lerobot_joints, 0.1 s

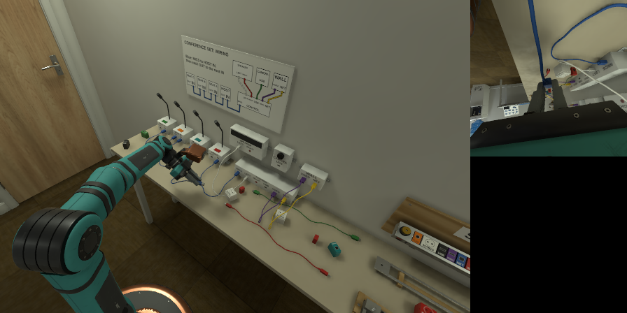R joints -44 0 113 -46 83 115, 556 250 109, 38 -63 -68, 86 52 -1, 15. Base. Camera 180 -367 880, 53 54 -65, 74 -67 5
{"j1.pos": -43.6, "j2.pos": -0.3, "j3.pos": 113.3, "j4.pos": -46.4, "j5.pos": 83.3, "j6.pos": 115.0, "grip.pos": 14, "forward.pos": 0.0, "left.pos": 0.0, "turn_left.pos": 0.0}

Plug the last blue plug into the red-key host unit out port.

{"j1.pos": -47.6, "j2.pos": -0.7, "j3.pos": 111.8, "j4.pos": -48.7, "j5.pos": 77.5, "j6.pos": 107.4, "grip.pos": 0, "forward.pos": -0.1, "left.pos": 0.0, "turn_left.pos": 0.0}
